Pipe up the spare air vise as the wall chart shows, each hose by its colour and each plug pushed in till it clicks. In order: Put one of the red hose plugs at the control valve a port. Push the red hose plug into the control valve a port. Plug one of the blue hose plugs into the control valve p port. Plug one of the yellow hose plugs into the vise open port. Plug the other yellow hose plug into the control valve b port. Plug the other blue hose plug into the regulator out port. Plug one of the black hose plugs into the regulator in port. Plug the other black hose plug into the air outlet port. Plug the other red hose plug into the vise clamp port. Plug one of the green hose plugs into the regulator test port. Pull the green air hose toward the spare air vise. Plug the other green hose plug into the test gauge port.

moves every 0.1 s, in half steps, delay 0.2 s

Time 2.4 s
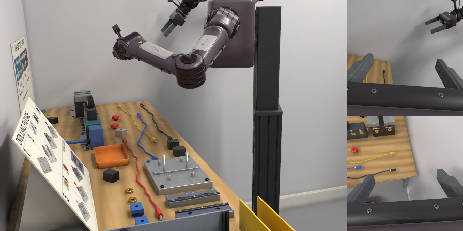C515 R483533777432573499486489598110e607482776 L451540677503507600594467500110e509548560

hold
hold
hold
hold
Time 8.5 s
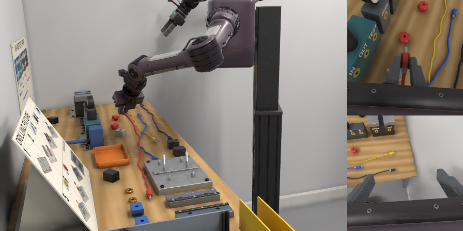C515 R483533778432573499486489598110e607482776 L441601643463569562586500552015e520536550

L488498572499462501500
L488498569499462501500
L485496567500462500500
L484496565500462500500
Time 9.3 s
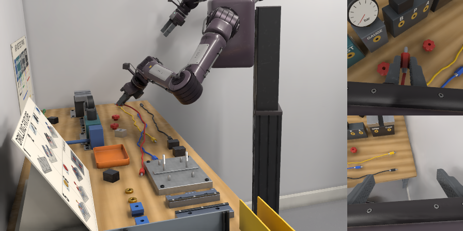C515 R483533778432573499486489598110e607482776 L434600675435569532544500590015e505566577

L477494564500462500500
L473492565501462501500
L467494566500462503500
L461500566499462501500
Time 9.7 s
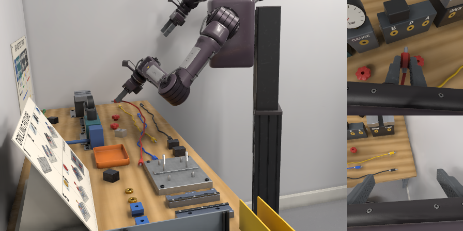C515 R483533778432573499486489598110e607482776 L429599690429570512516500599015e494570598

L459510566500464500500
L453530557501466499500
L450548543503472500500
L456554522501484501500
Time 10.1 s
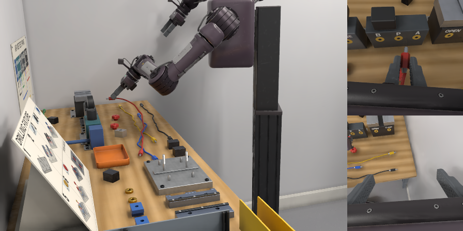C515 R483533778432573499486489598110e607482776 L420600705428569490487500599015e486565623

L469548503
L486528495
hold
L501500496
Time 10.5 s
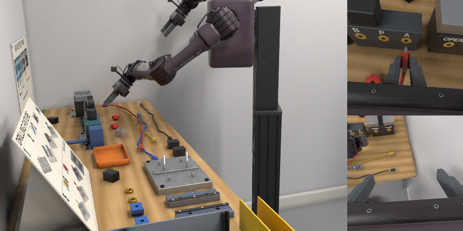C515 R483533778432573499486489598110e607482776 L411611711430569480473500596015e485560639

L501500499
hold
hold
hold
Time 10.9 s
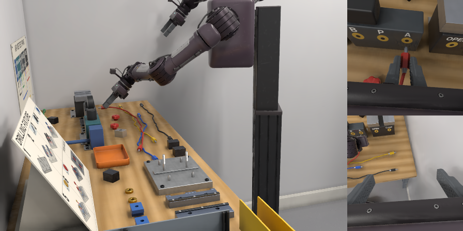C515 R483533778432573499486489598110e607482776 L410612711430569481474500596015e485560639

L493498493
L483500492501498499500
L479500490
L477498492
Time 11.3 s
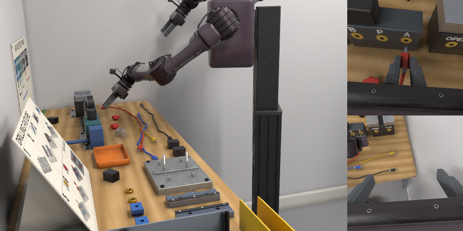C515 R483533778432573499486489598110e607482776 L410612711430569481474500596015e485560639

L476498490
L474496489
L469496489
L467494488500500500500
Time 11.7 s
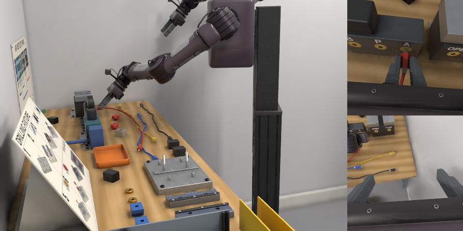C515 R483533778432573499486489598110e607482776 L405612709431570481473500596015e484559641

L467494488501500499500
L474494489
L496498496
L513500498500500508500
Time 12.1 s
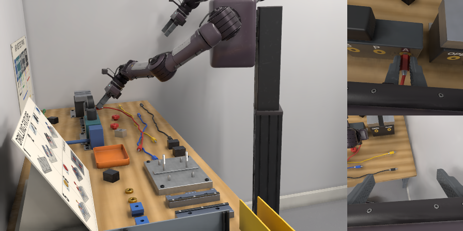C515 R484533778432573499486489598110e607482776 L403612709434573481474501596016e484557643

L514500500500500508500
L513500498
hold
hold
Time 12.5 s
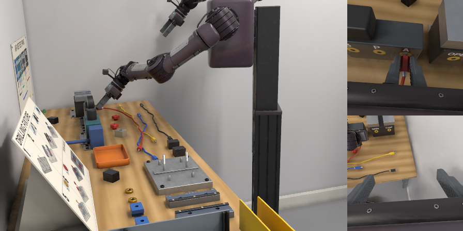C515 R482533778432573498486489598110e606482776 L403612709431570481474500596015e484558640

L520498500
L533498504
L535498504
L531496505
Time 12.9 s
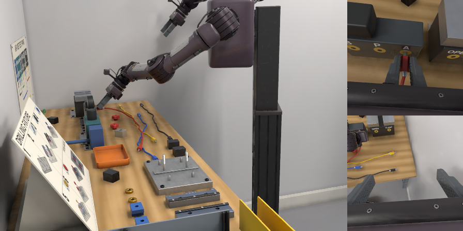C515 R483533778432573499486489598110e607482776 L405612709431570482474500596015e484559640

L520498503
hold
hold
hold
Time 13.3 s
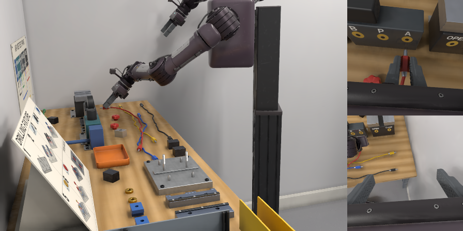C515 R483533778432573499486489598110e607482776 L411612711431570481473500596015e485560639

hold
hold
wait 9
L484496493500502497500
L469496489500502494500
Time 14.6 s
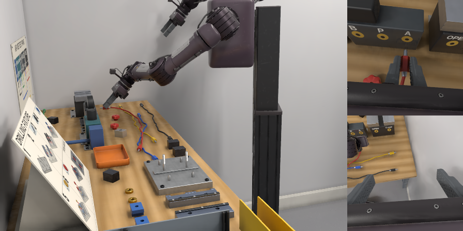C515 R483533778432573499486489598110e607482776 L411612711431570481473500596015e485560639

L469496489
L474498492
L476496490
L474494489
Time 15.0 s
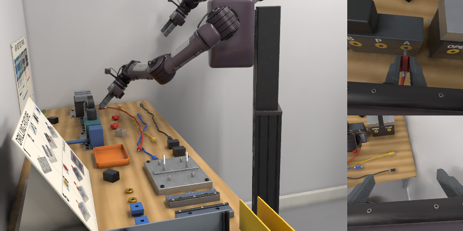C515 R483533778432573499486489598110e607482776 L405612709433572482474501597015e484559640

L472492489503500494500
L469492489504500490500
L469492489
hold
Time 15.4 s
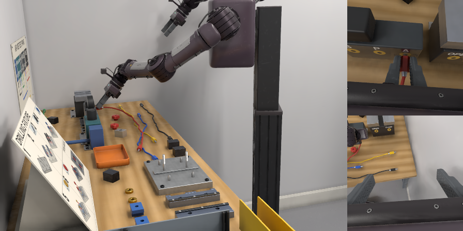C515 R484533778432573499486489598110e607482776 L403612709436575482475501597015e484557642

L480496492499500518500
L480498492496500530500
L480498492496500524500
L483498492
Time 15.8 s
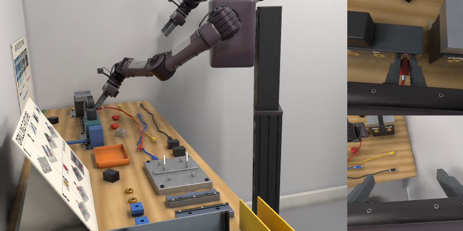C515 R483533778432573499486489598110e606482777 L401612708437575482475501597015e484557643

L496498496501500499500
L510498498504500493500
L511498500
L511498500
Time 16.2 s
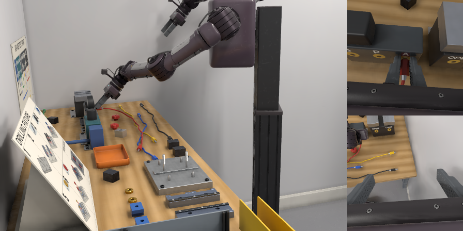C515 R483533778432573499486489598110e606482776 L401612708432570481474501597015e483557642

hold
L510498498500500497500
hold
hold
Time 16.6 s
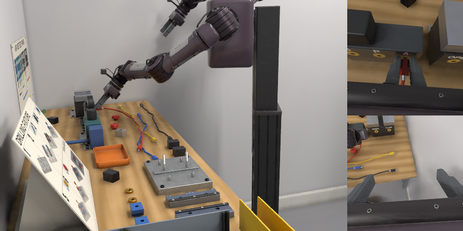C515 R482533778432573499486489598110e607482776 L401612708432572482475500597015e483558641

L518498501500500500500
L531498505
L537496505
L531496505
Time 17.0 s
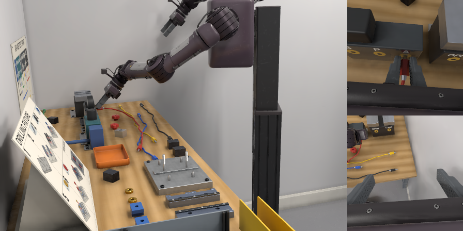C515 R483533778432573499486489598110e607482776 L403612709433572482475500597015e484558640

L520500503
hold
hold
hold
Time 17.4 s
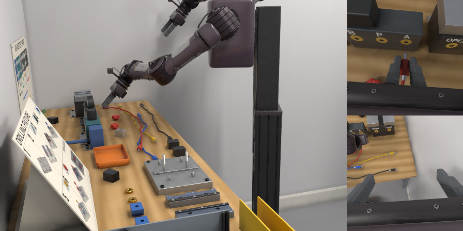C515 R483533778432573499486489598110e607482776 L409612711433572482475501597015e485560639

hold
hold
hold
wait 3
L484496493503500494500e504500510
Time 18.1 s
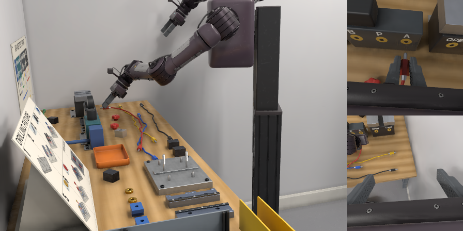C515 R483533778432573499486489598110e607482776 L409612711433572482475501597015e485560639

L469494489504498487500
L470496488
L477498492503500497500
L484498493
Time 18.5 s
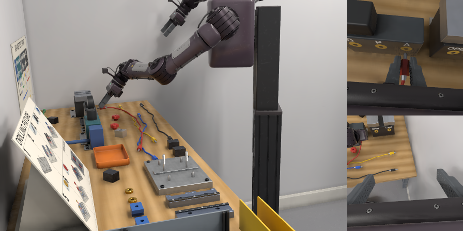C515 R483533778432573499486489598110e607482776 L405611709438576483474500597015e485560641

L489496495
hold
L496496496500500503510
L499498496500500503509
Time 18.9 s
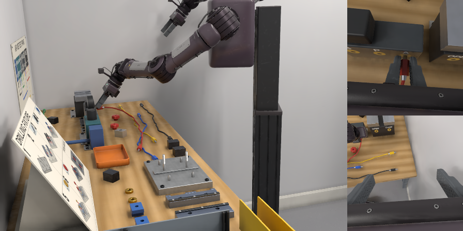C515 R483533778432573499486489598110e607482776 L402611709439577484474500597015e485558642

hold
hold
hold
hold
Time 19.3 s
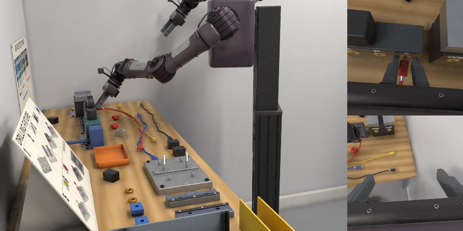C515 R483533778432573499486489598110e607482776 L401611708438577484474500597024e485558642

L504498499499500504500
L513504501496500516500
L520510503493500527500
L517510500495500520500
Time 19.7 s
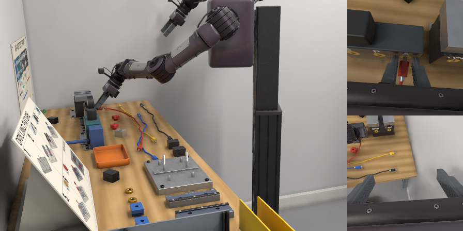C515 R483533778432573499486489598110e607482776 L402612709436575483474500597024e485558642

hold
hold
L500498497500500500476
hold
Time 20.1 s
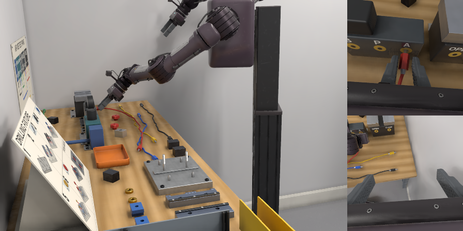C515 R483533778432573499486489598110e607482776 L404613709428567481474500597024e484559640

hold
hold
hold
hold
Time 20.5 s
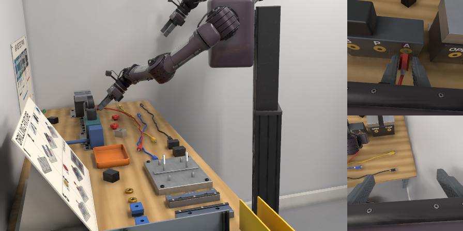C515 R483533778432573499486489598110e607482776 L404613709428567480474500597021e484559640

hold
hold
L494496497503498497500
L486496495504496493500
L482496493
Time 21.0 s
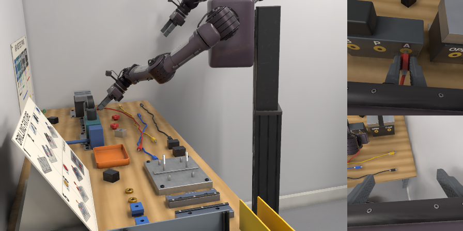C515 R483533778432573499486489598110e607482776 L404613709428567481474500597015e484559640

L477498492
hold
hold
hold
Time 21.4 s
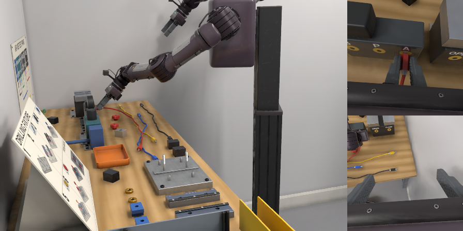C515 R484533778432573499486489598110e607482776 L403613709432570480472500596015e485558643

L477500492
L476500490
L477500492
L474500489500500506500
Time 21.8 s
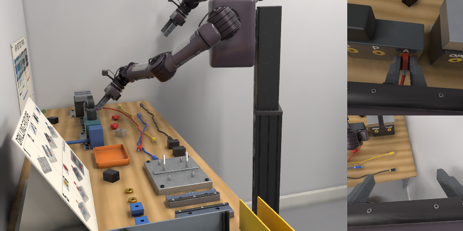C515 R483533778432573499486489598110e606482777 L402613709432570480473500596015e484557643

hold
hold
L493498496500500503500
L510498498501500501500
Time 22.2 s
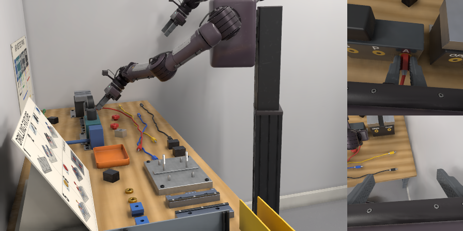C515 R484533778432573499486489598110e606482776 L402613709431570480473501596015e484557643

L513498501
hold
hold
L510498498
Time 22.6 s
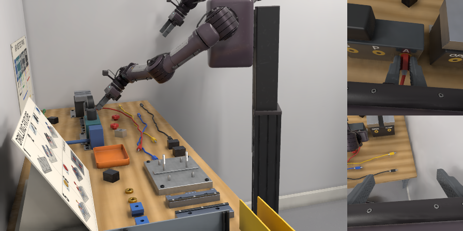C515 R481533778432574498486489598110e606482776 L402613709431569480473500596015e484558641

L510498498500500500513
hold
hold
hold
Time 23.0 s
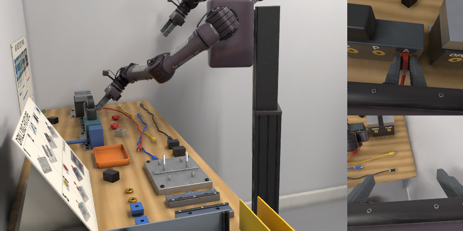C515 R482533778432573499486489598110e607482776 L402613709430569481473500596015e484558641

hold
hold
L503496497
L506482500
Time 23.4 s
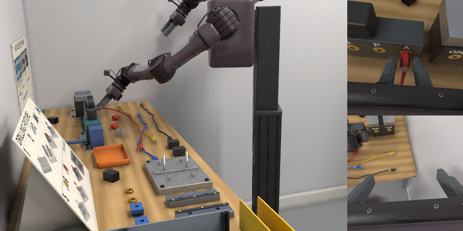C515 R483533778432573499486489598110e607482776 L403613709430569481473500596028e484558641

L516466501
L527458501500510500500
L537458499500520500497
L538468498500528503500
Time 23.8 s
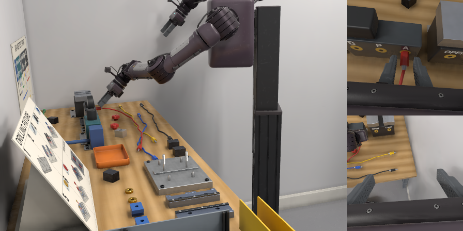C515 R483533778432573498486489598110e607482776 L405608710430569482474500597028e484559640

L534480497500532503500
L531486497500534503500
L533488498500536503500
L534492497500536503500
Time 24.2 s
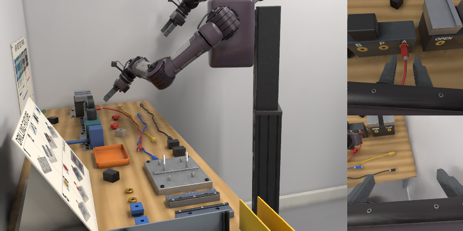C515 R483533778432573499486489598110e607482776 L413602710427568497496500600025e483562628

L532492495500534503500e506510448
L531494497501534501500
L531496497501536501500
L532496495500536503500
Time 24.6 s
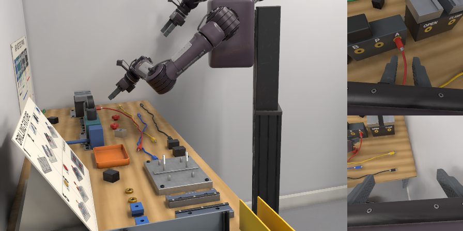C515 R483533778432573498486489598110e607482776 L420601709427567517523500597025e484564615

L532498495500534503500
L532500495503534503500
L532500495503536503500
L532500495501536501500
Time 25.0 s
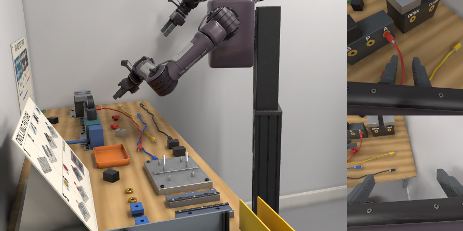C515 R483533778432573499486489598110e607482776 L427600709433565536548500588025e485563604

L534500494501536501500
L534502494504534501500
L534504494504534501500
L535504492501536501500
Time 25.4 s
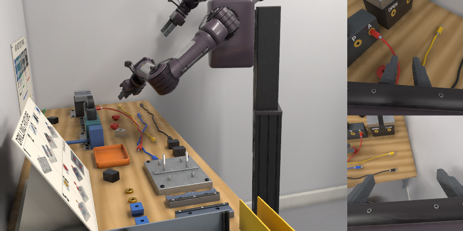C515 R483533778432573499486489598110e607482776 L434601708444563554570500572025e487560594

L535506492501536501500
L538510492503536500500
L538512492503536500500
L538516492503534503500
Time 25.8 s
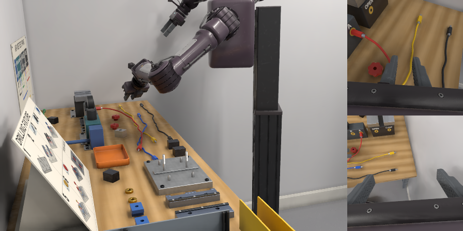C515 R483533778432573499486489598110e607482776 L442602707460562568586500551025e488557586

L537522491504534501500
L531530494503526500500
L523534497500516500500
L514522500500508500500
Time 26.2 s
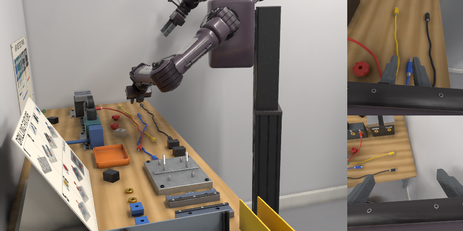C515 R483533778432573499486489598110e607482776 L449607706478560577596500527025e490555582

L504506499
hold
hold
hold
hold
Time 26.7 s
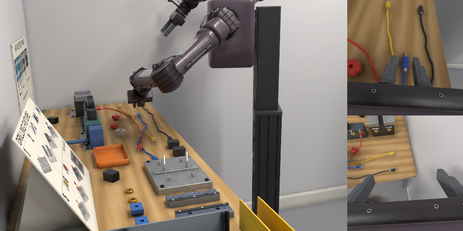C515 R483533778432573499486489598110e607482776 L452611706482560578598500522025e490556582

L502526510
L500554520
L502560521
L500546517
L500524508
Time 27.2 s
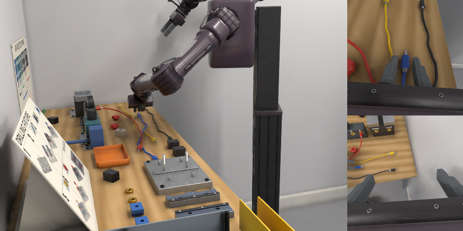C515 R483533778432573499486489598110e607482776 L451618709483560578598500522025e490559585

hold
L501498496
L501498496500500500475
hold
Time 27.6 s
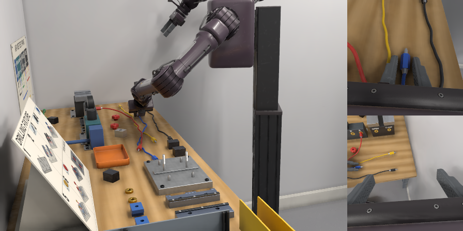C515 R483533778432573499486489598110e607482776 L451623711482560578598500522025e490561589

hold
hold
hold
hold
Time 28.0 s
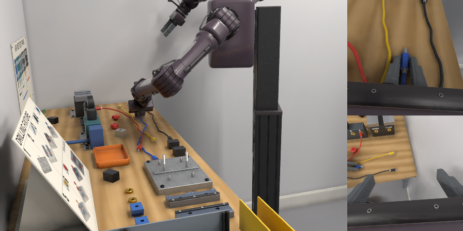C515 R483533778432573499486489598110e607482776 L451623711483560578598500522016e490561589

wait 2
L497476497500490500500
L493452496500480500500
L487448496500472500500
L484456496501466501500
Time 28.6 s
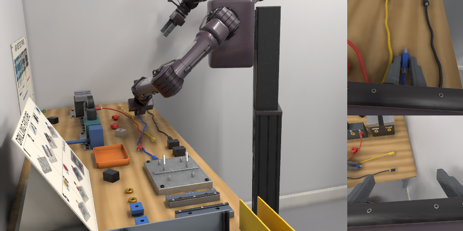C515 R483533778432573499486489598110e607482776 L450620711479560577596500527015e491561588

L480462495501462501500
L477464492500462500500
L476468493500462500500
L473470493500462500500
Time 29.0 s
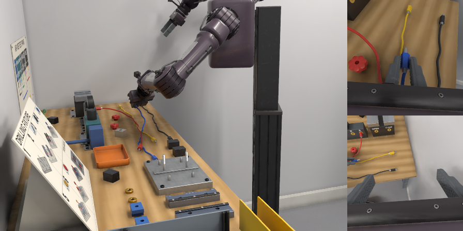C515 R483533778432573499486489598110e607482776 L446610710459560569586500551015e492562586

L472474492500462500500
L470478491499460501500
L470480491499460501500
L469484489500462500500e496512535
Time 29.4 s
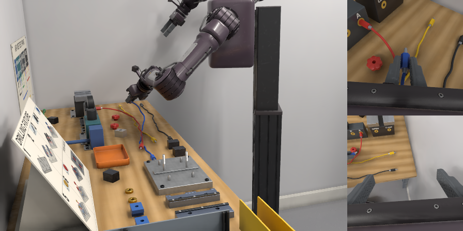C515 R483533778432573499486489598110e607482776 L440605708442560554568500573015e492564590

L467488488501462501500e492508537
L466492486501462501500e484498540
L466494486500462500500
L464496488500462500500
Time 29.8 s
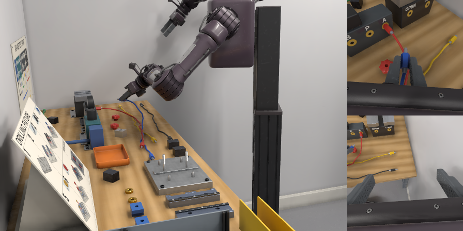C515 R483533778432573499486489598110e607482776 L433602706428560535544500590015e491566597

L467502488499462501500
L467506488499462501500
L469510486500462500500
L469514486500462500500
